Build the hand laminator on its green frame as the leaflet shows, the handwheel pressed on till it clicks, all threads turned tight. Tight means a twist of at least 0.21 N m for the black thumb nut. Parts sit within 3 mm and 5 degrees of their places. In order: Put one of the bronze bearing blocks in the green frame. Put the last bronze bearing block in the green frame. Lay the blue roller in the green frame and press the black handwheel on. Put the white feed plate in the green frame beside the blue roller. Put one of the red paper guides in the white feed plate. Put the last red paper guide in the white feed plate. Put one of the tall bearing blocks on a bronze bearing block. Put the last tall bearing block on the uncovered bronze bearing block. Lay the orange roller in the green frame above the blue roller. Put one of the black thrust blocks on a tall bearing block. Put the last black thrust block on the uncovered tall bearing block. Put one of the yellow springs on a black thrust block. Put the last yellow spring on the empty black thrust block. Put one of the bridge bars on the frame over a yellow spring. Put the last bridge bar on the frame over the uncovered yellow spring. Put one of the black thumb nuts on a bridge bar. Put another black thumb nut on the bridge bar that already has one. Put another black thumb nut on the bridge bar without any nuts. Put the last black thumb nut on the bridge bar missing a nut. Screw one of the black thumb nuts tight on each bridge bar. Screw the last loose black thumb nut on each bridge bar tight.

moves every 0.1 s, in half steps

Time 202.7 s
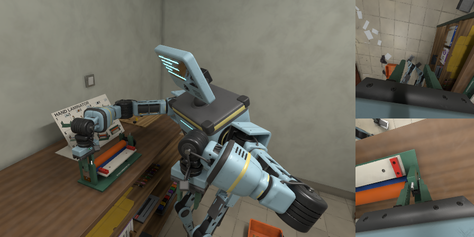C524 R405652441500600500461500408024e430605513 L515625370500600500413500549048e584597346

R500500500500500500504
hold
hold
hold
hold
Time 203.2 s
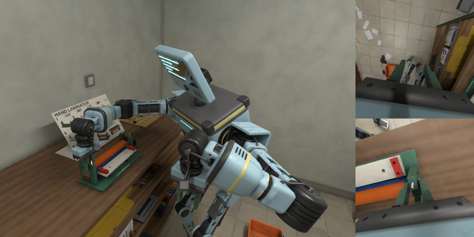C524 R405652441500600500461500408027e430605513 L515625370500600500413500549048e584597346

R500484500
R500462500
R500434500
R497418510500500500509
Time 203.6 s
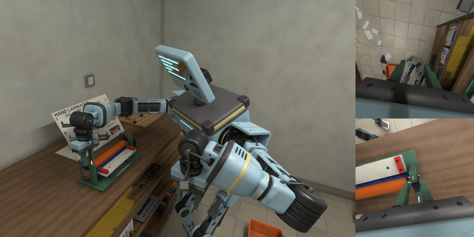C524 R405642441500600500461500408027e430601513 L515625370500600500413500549048e584597346

R481422544
R462438584
R453460611500502500500
R450476621
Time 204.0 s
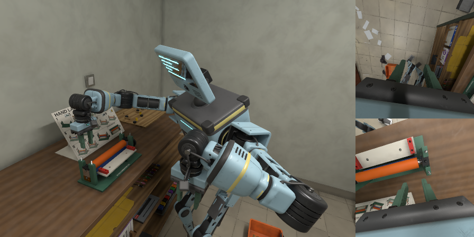C524 R397630460500600500460500408036e428595526 L515625371500600500413500549048e584597346

R453484622501502498500e495484604
R458484622501502498500e501480600
R463484625500502500500e507490601
R466486629500502500500
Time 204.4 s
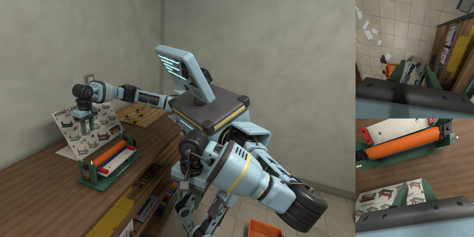C524 R389626487500600499459499409036e428593548 L515625370500600500413500549048e584597346

R470486629502504501500
R476492630
R484492629500502500500
R489494632
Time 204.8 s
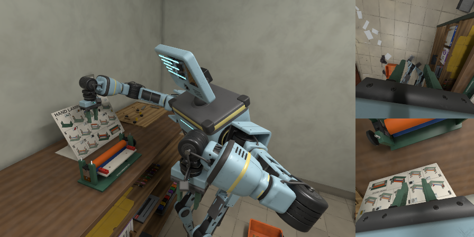C524 R385625515500600499457499410036e433594568 L515625370500600500413500549048e584596346

R496496631500502500500
R502498632
R508498631503502499500
R514498632503502499500
